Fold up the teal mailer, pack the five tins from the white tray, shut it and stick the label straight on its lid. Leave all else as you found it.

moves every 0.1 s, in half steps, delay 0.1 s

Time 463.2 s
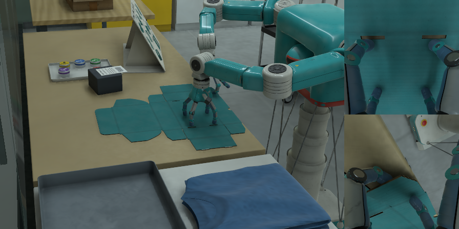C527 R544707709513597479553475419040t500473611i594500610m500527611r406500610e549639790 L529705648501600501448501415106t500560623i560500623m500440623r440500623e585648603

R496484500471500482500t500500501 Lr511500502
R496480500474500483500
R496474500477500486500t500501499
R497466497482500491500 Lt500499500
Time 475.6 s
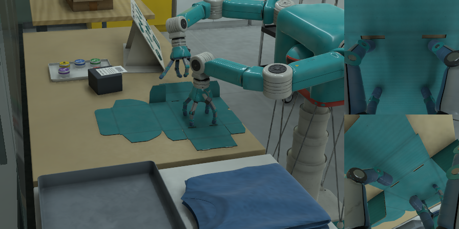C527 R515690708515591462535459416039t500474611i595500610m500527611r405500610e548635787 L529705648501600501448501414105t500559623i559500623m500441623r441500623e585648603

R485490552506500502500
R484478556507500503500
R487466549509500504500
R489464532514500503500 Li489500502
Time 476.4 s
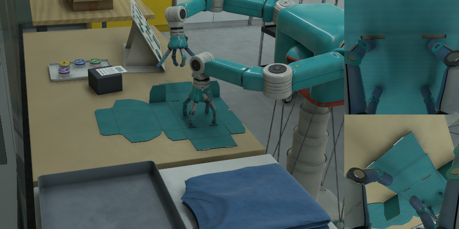C527 R511686723509596475537473411039t500474611i595500610m500527611r405500610e550630794 L529705648501600501448501414105t500559623i559500623m500441623r441500623e585648603

R495588502504500502500 Li490500502
R497562497
R500538496
R499518491
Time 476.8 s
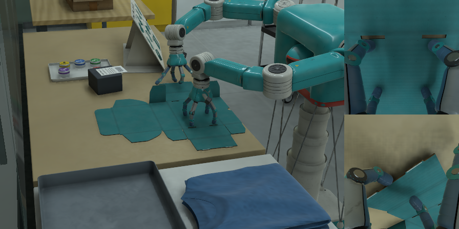C527 R510705725508597479538477410039t500474611i595500610m500527611r405500610e550638792 L529705648501600501448501414105t500559623i559500623m500441623r441500623e585648603

R502506486
R502500484
R503500482 Li491500501
hold
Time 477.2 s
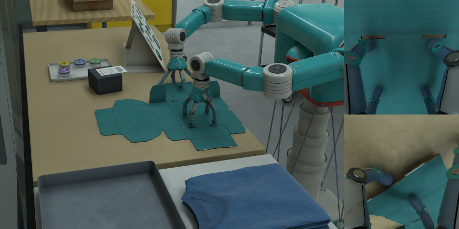C527 R511707723508597479538477410039t500474611i595500610m500527611r405500610e549639791 L529705648501600501448501414105t500559623i559500623m500441623r441500623e585648603

R500500496t500499501
Li491500502r502500501
hold
Li492500502
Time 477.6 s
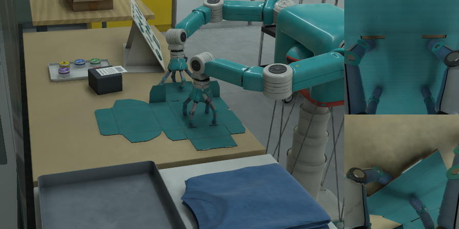C527 R511707721508597479538477410040t500474611i595500610m500527611r405500610e549639790 L529705648500600501448501414105t500559623i559500623m500441623r441500623e585648603

hold
hold
R500504496501500498500
R501508492 Lm500502500
Rt500499501
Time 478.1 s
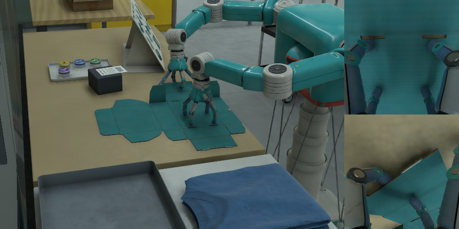C527 R511707721508597479538478410040t500474611i595500610m500527611r405500610e549639789 L529705648500600501448501414105t500559623i559500623m500441623r441500623e585648603

R502508496
R501508498499500497500 Li493500502r501500501
Li493500503m500502501
hold
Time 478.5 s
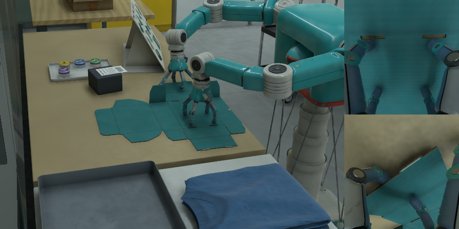C527 R511707721508598480537478410040t500473611i595500610m500527611r405500610e548640789 L529705648500600500448500414105t500559623i559500623m500441623r441500623e585648603

hold
R500500500486500492500
R499492502475500488500t500499502
R498490506469500487500 Li494500502
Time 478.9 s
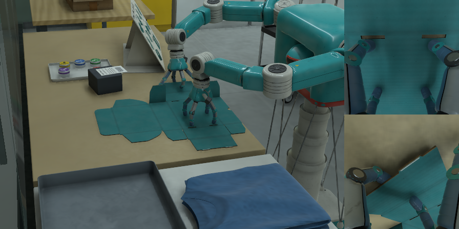C527 R511706721511596474537472411040t500473611i595500610m500527611r405500610e549640790 L529705648500600500448500414105t500559623i559500624m500441623r441500623e585648604

R498486504469500487500t500500501
R497478501472500489500
R496470498478500491500 Lr500500501
R499460491t500501499 Li495500501
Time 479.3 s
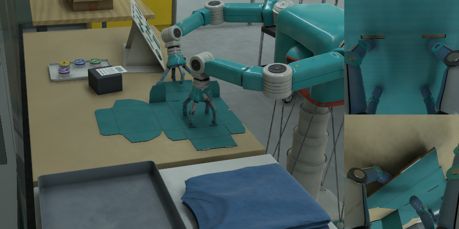C527 R511702720519588455534452419041t500473612i595500610m500527611r405500610e551644795 L529705648500600500448500414105t500559623i559500624m500441623r441500623e585648603

R502456484
R504454474504500502500
R507458468509500504500t500501499
R510470461514500503500 Lm500501501
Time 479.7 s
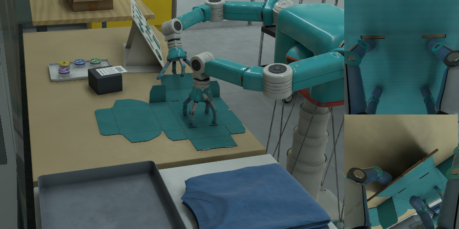C527 R512694717519587455533451419041t500473612i595500610m500527611r405500610e551641795 L529705648500600500448500414105t500559623i559500623m500441623r441500623e585648603

R508480458514500503500t500501499
R507492462509500504500t500502499
R507498466506500502500 Li496500502r499500500
R504500480
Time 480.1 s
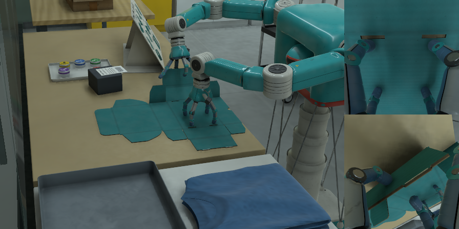C527 R514690709516591462535459416041t500473611i595500610m500527611r405500609e548636789 L529705648500600501448501414105t500559623i559500623m500441623r441500624e585648603

R499500491
hold
hold
R492496525502498501500
R486494550504498502500 Lr498500500
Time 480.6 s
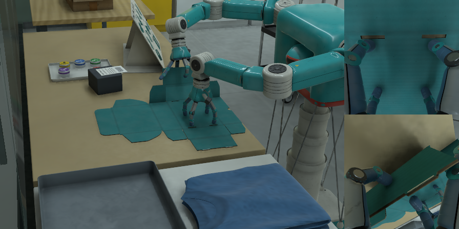C527 R515690707516591463535459415040t500473611i595500610m500527611r405500609e548636787 L529705648501600501448501414105t500559623i559500623m500441623r441500623e585648603

R482486560504500502500 Li497500501
R486476550506500502500
R491450527513498505500
R498430499519494508500
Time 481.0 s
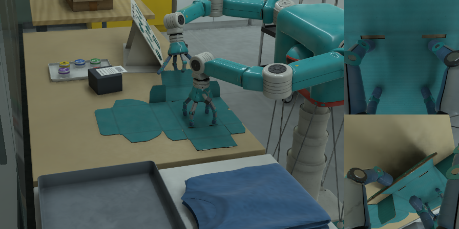C527 R512688718515593465536462414039t500474611i595500610m500527611r405500609e550634793 L529705648501600501448501414105t500559623i559500623m500441623r441500623e585648603

R504444463525484512500
R511476435530472517500t500499501 L504524500
R514494417535464521500e483468394 L505486498m500501500
R515498420533464520500e490470392 L510444491499496502500i498500501
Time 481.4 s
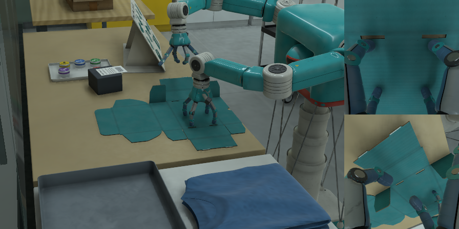C527 R513678713509598483549481415039t500474611i595500610m500527611r405500609e547625783 L529705648501600501448501414105t500559623i559500623m500441623r441500623e585648603

R514496450521478513500 L526414474505482504500i501500500
R509494484507492505500 L549416455509466504500i502500499m500499500r501500500
L560430442513456501500i503500499
R500500500500500500500 L559440440515456500500
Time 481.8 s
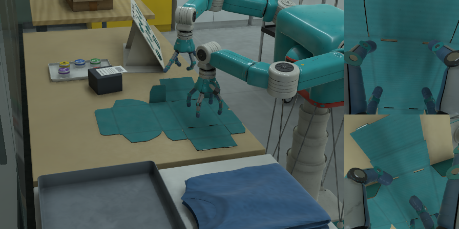C527 R515677702501600500564500423040t500474612i595500610m500527611r405500609e546621768 L535691643499600504460503408104t500559623i558500624m500442623r439500623e589642593

L540464460509472499500r501500500
L517486485
hold
L499498502500500500500
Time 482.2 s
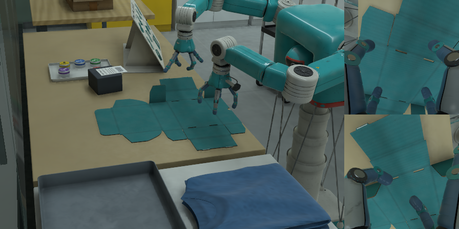C527 R515677702501600500564500423040t500474612i595500610m500527611r405500609e546621767 L543683634497599510480509402105t500559623i559500623m500441623r440500623e597640581

hold
hold
L502498501
R504498502
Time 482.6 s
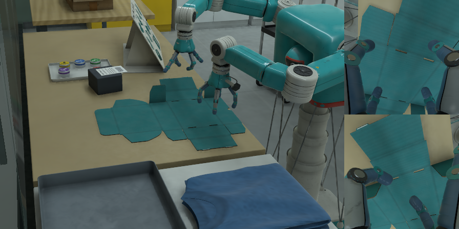C527 R515678702501600500564500423040t500474612i595500610m500527611r405500609e546621767 L543683635497599510480509402105t500559623i559500623m500441623r440500623e597640581

hold
R504498502 L502500501
hold
hold
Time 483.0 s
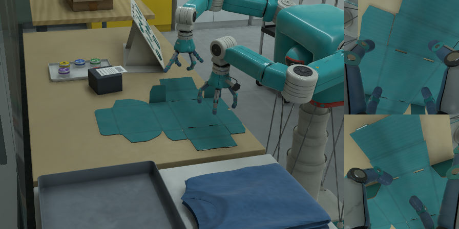C527 R515678702501600500564500423040t500474612i595500610m500527611r405500609e546621768 L543684634498599510480509402105t500559623i559500623m500441623r440500623e597640581

hold
Rt500498501i500500499m500502501r499500499
Rt500489508i495500504m500511509r505500504
Rt500472513i487500509m500528513r514500509
Rt500463510i482500510m500538510r519500511
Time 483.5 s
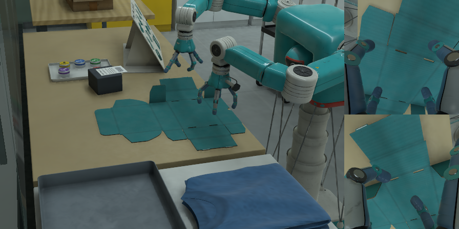C527 R515678702501600500564500423052t500467617i591500613m500533617r408500613e546621768 L543684634498599510480509402105t500559623i559500623m500441623r440500623e597640581

Rt500467503i485500508m500534503r516500508
Rt500480499m500522499r510500504
Rt500490498
Rt500496499m500503499
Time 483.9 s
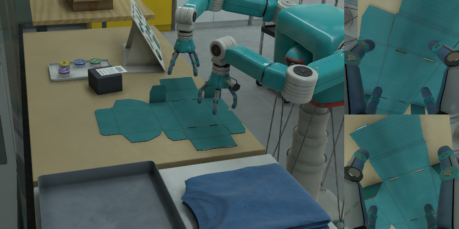C527 R515678702501600500564500423126t500429624i574500623m500571624r427500623e546621768 L543684634498599510480509402105t500559623i559500623m500441623r440500623e597640581

Ri499500500
Lt500501500i502500500m500499500r498500500
Lt500505501i508500499m500496500r492500499
Lt500508501i521500495m500491500r479500495
Lt500511500i529500490m500489500r471500489
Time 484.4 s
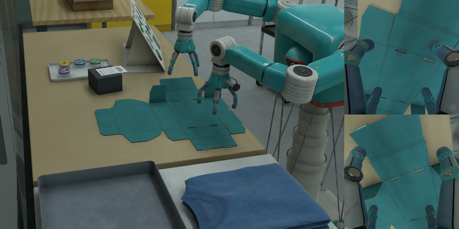C527 R515678702501600500564500423126t500427623i573500623m500572623r427500623e546621768 L543684634498599510480509402108t500561623i562500623m500440624r438500623e597640581

Lt500507500i527500487m500491500r473500487
Lt500505499i518500489r482500489
hold
hold
